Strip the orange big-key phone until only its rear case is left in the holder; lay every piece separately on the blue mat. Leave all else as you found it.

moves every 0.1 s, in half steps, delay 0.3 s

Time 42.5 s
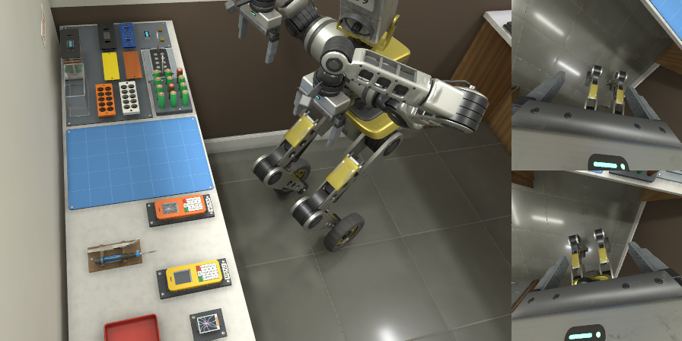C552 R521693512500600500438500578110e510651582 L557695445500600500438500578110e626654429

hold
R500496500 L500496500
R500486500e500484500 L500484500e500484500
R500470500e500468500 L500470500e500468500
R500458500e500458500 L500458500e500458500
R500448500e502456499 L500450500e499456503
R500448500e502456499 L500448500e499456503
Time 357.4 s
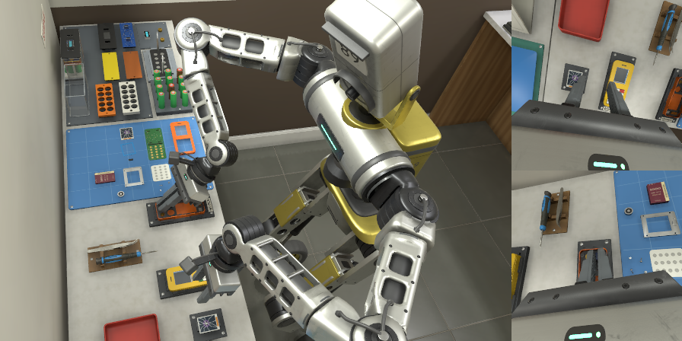C552 R468745413435571471459500591006e481673488 L498729353467594490472500596040e564667307

R500488500
R500476500
R500478500
hold
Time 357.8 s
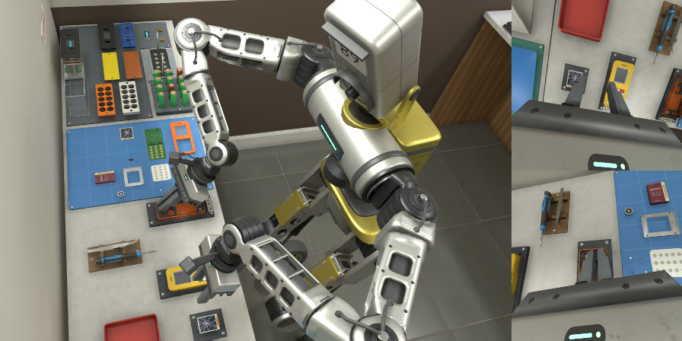C552 R468745413435571472459500591006e481672488 L497729353467594490472500596040e564667307

hold
R500500500
hold
hold
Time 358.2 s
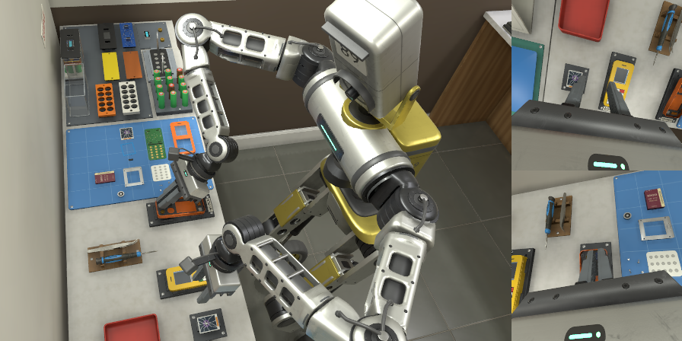C552 R468742413436571472459500591006e481670489 L497729353467594490472500596040e564667307

hold
R478488504500502500500
R453482507500506500500
R423490513500508500500
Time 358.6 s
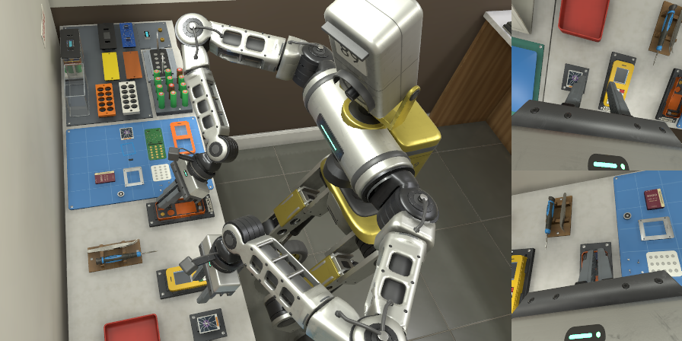C552 R468742413436571472459500591006e481670489 L497729353467594490472500596040e564667307

R401502517500510500500
R388508520498512501500
R390510521498512501500e501500502
R408516518500510500500e499504496
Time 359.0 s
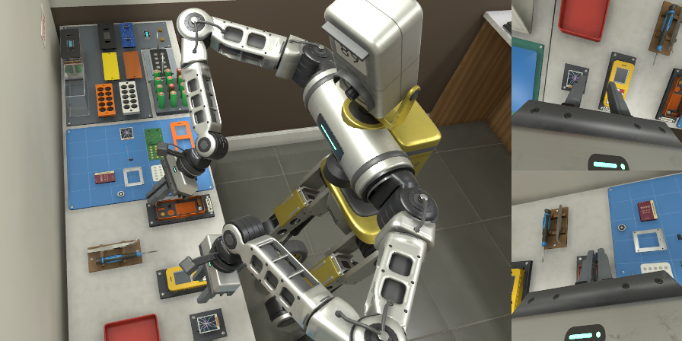C552 R459739415435571474463500593006e482668492 L497729353467594490472500596040e564667307

R432520512500508500500e497510486
R464530506e497516486
R488530502e498518494
R500518500
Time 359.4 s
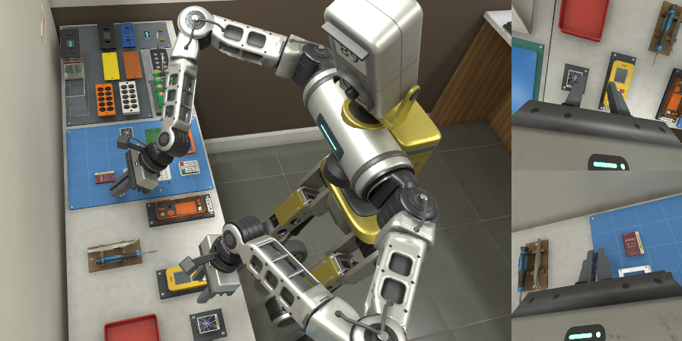C552 R435742419433571480471500596006e482669493 L497729353467594490472500596040e564666307

R500506500500500500510
R502502499500500500506
hold
hold
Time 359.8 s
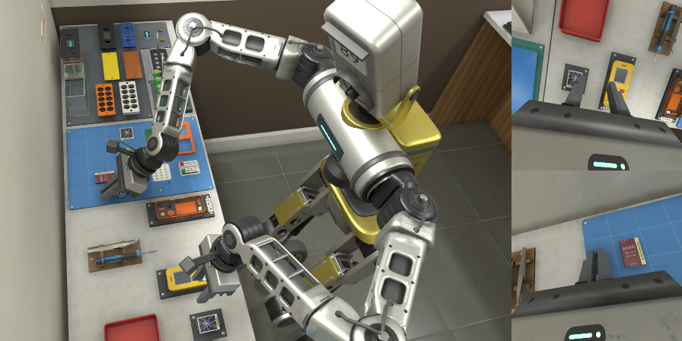C552 R431747420432571480472500596006e481672492 L497729353467594490472500596040e564666307

hold
hold
R504476500499506496500
R513456501494516490500
R530464499489530478500
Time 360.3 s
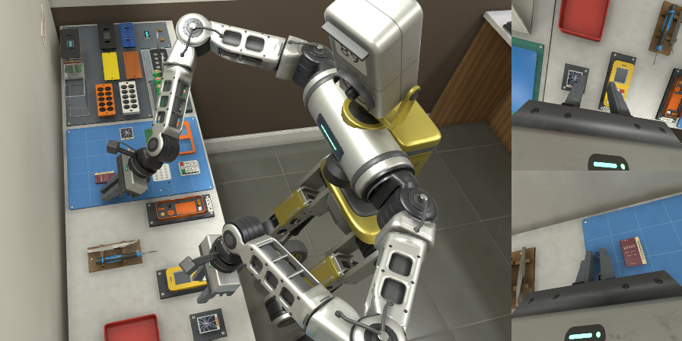C552 R432747420432571480472500596012e481672492 L497729353467594490472500596040e564667307

R542488499484542470500
R551498498482548464500
R552498497481550462500
R552498497481552462500
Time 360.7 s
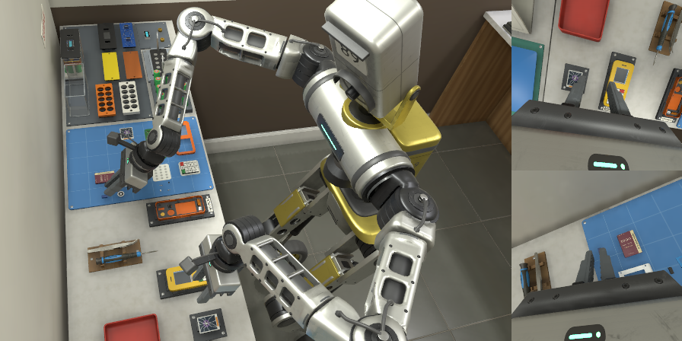C552 R436741420438577486489508599012e482668492 L497729353467594490472500596040e564666307

R552498497482552464500
R554498494482550464500
R554498494480550465500
R554496494479550463500
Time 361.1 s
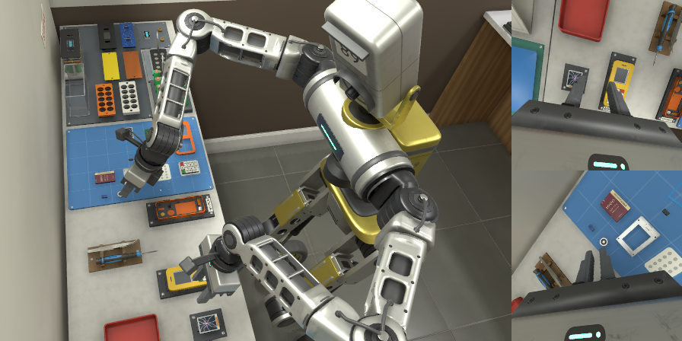C552 R447740419457590494530520593012e481668490 L497729353467594490472500596040e564666307

R553496492481550462500
R553494492481550462500e502506512
R552494491480550465500
R550494491483548466500
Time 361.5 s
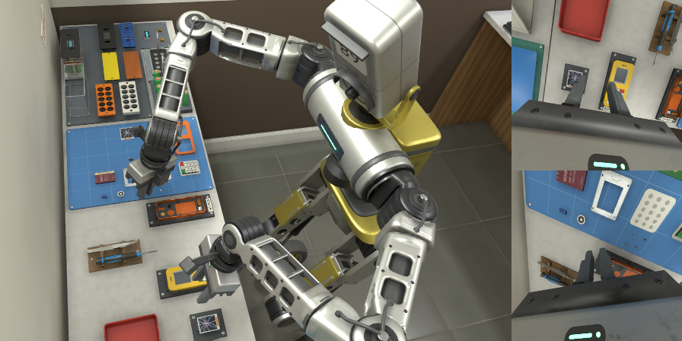C552 R459739418481598491567520571012e481671492 L497729353467594490472500596040e564666307

R546498491483544468500
R534514493487532477500
R518530497492518486500
R507524497498508494500
